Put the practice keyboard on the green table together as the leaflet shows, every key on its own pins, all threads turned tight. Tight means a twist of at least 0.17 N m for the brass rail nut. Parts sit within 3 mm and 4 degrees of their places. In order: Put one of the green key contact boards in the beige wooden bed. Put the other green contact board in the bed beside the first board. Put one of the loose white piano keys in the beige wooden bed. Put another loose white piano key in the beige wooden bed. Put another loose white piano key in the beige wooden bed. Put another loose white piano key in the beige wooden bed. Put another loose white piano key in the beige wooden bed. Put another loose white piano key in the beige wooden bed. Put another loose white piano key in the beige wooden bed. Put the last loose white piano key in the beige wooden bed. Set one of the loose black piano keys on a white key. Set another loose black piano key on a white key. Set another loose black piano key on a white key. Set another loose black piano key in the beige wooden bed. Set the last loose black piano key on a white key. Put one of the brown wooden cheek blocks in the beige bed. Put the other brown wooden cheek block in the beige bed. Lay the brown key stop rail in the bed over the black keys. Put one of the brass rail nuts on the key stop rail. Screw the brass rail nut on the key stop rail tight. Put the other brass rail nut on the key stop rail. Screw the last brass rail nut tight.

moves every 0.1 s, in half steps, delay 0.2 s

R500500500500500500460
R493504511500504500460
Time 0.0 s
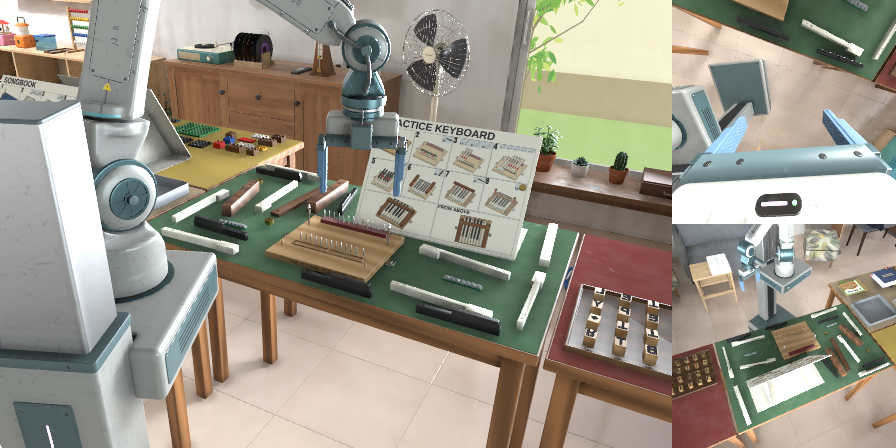C525 R511589473501600500600499493110e432492473

R483512526500512500460
R467524553499524502460
R450536580499538502470
R439544597500546500500
R433548602500548500500
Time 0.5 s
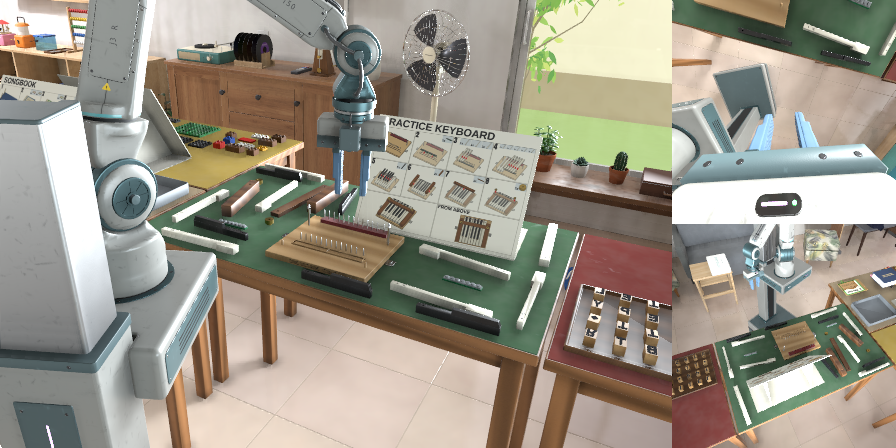C525 R505594483500600500597500477028e429492473

R435548603500548500500
R437548603500550500500
R435546605500550500500
R433546604500550500500
R435546603500550500500
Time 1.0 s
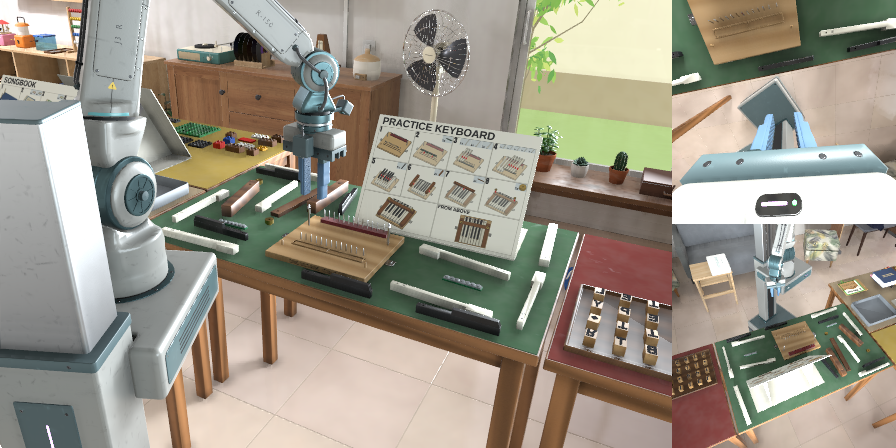C525 R487607510500600499578500438028e425493480

R435548603500550500500
R435548605502548499500
R435546605502548499500
R435546603502550501500
R435546603502550501500e463540585
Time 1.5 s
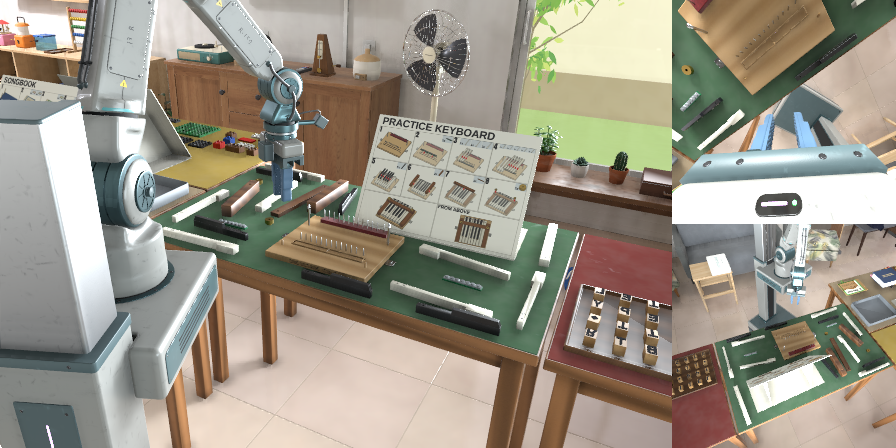C525 R468620539500600499540499408028e421498498

R436548605500550500500
R436546605500548500500
R435548603502548501500
R436548601502548499500
R438546599502546499500
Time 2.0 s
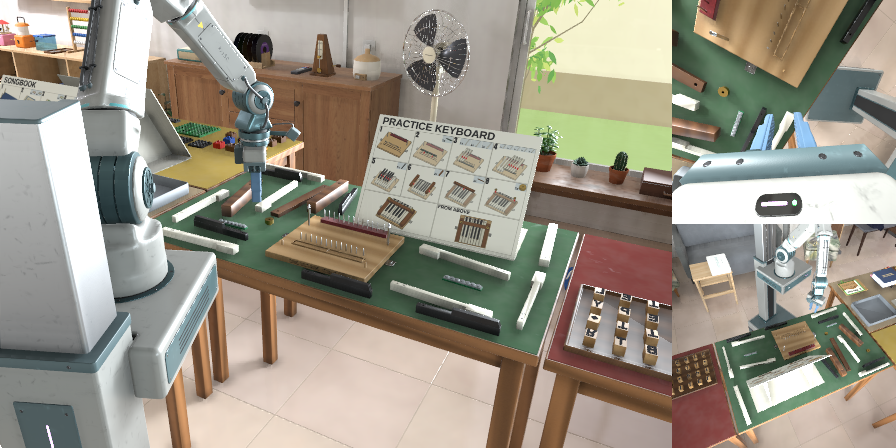C525 R452631563500600499501499400028e409510519

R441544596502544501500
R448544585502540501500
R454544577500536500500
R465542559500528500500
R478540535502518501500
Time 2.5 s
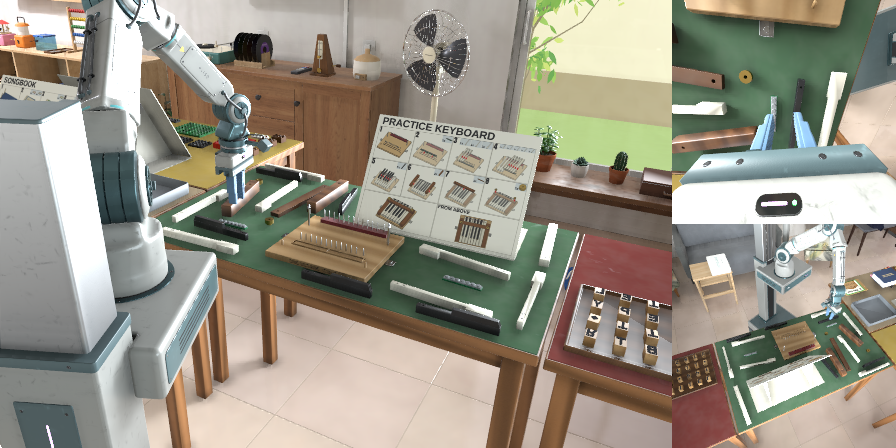C525 R437643586500600499464499407028e397526534

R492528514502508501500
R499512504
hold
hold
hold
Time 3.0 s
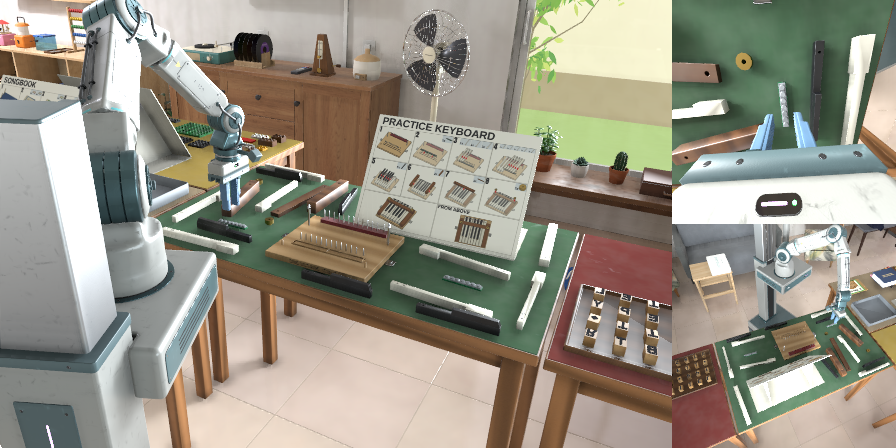C525 R433650591500600500456500410028e395532538

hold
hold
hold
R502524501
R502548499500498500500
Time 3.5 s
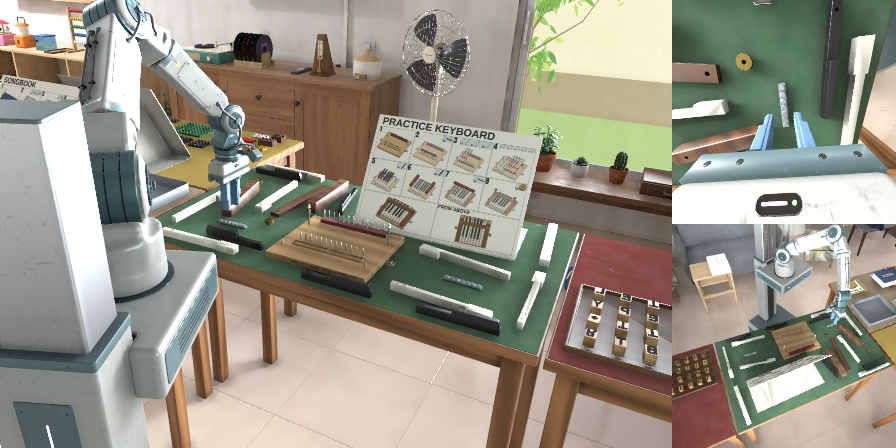C525 R434649591500600500456500410028e395532538

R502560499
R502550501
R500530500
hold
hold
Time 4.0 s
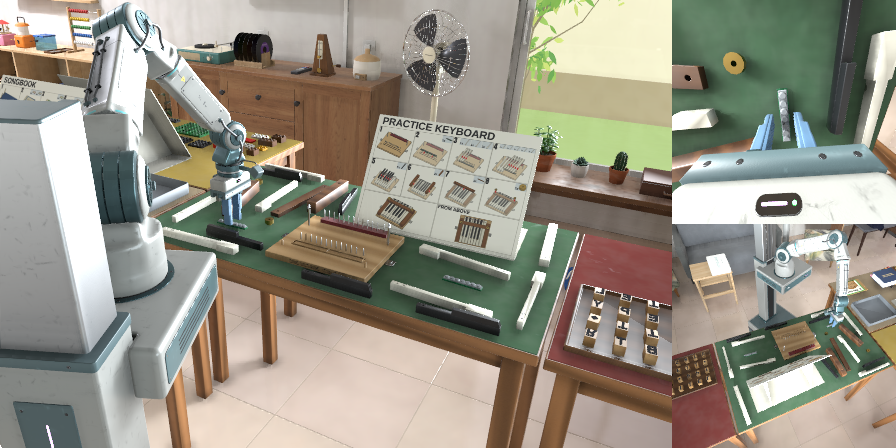C525 R434661591500600500457500410028e398539543

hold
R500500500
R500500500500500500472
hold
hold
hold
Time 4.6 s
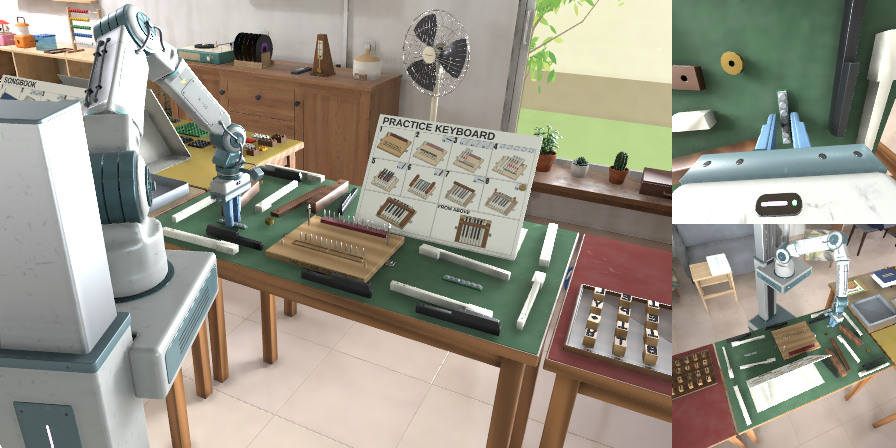C525 R434661591500600500457500410011e398538543

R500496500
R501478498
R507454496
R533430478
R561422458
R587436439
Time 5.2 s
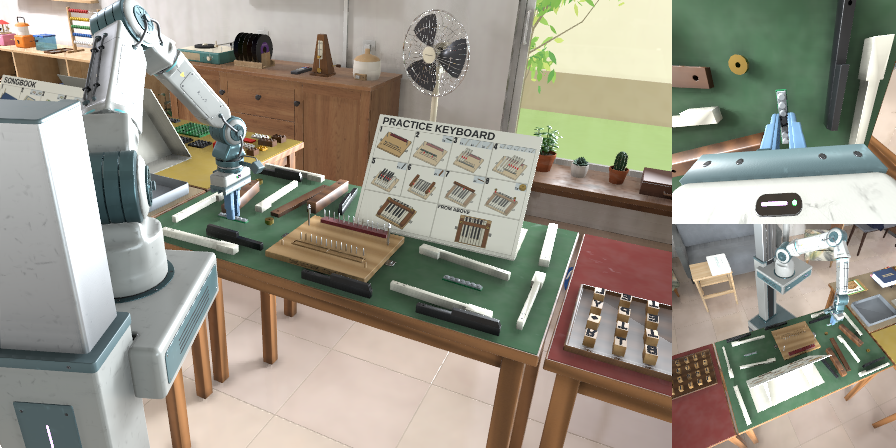C525 R438651588500600500457500410011e398533539

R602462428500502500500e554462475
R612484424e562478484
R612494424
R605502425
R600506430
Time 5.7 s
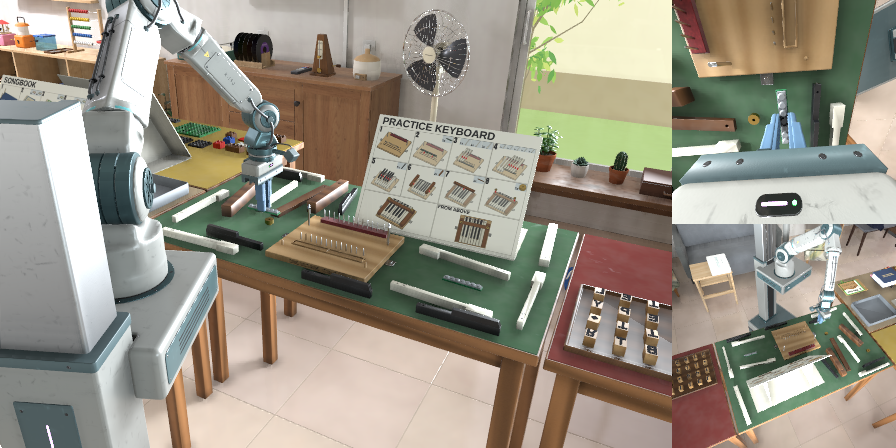C525 R463643572500600500456500410011e413523533

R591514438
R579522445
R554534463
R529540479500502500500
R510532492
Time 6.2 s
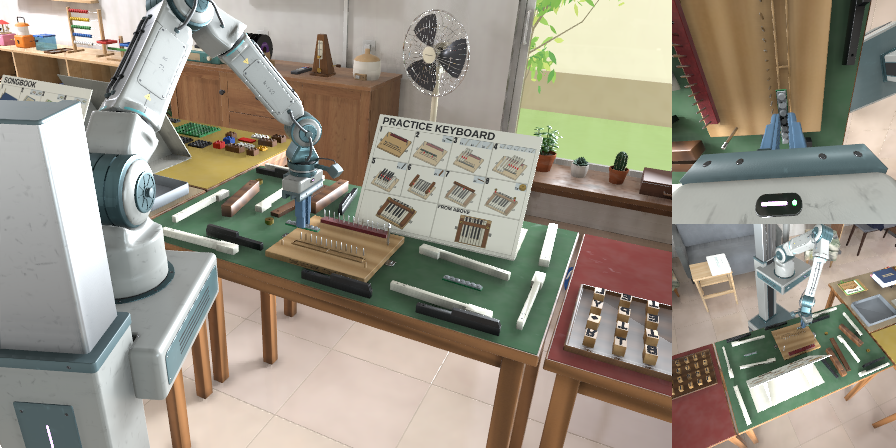C525 R485648557500600500456500410011e430525532

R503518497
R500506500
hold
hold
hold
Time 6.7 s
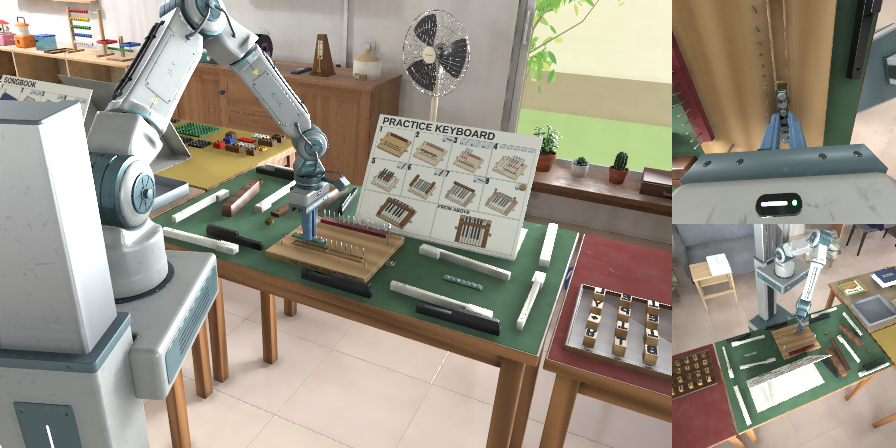C525 R486653556500600500456500410011e433527534

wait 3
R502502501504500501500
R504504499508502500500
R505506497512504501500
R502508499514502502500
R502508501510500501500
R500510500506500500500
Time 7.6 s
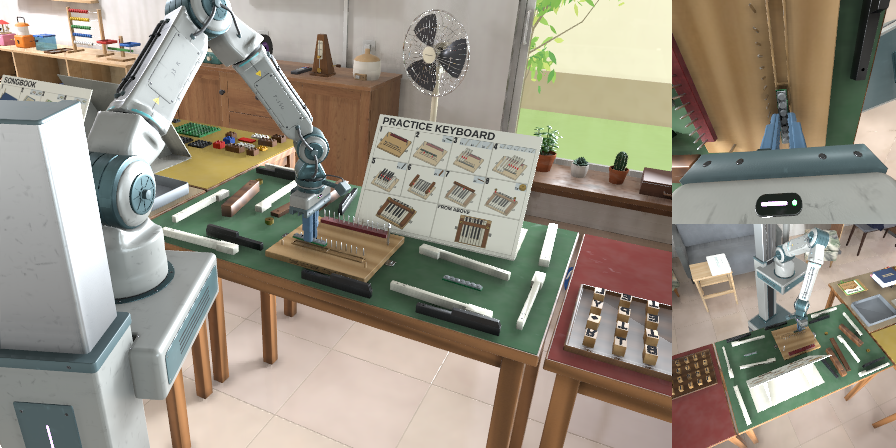C525 R487654556499600508454506411011e438525531

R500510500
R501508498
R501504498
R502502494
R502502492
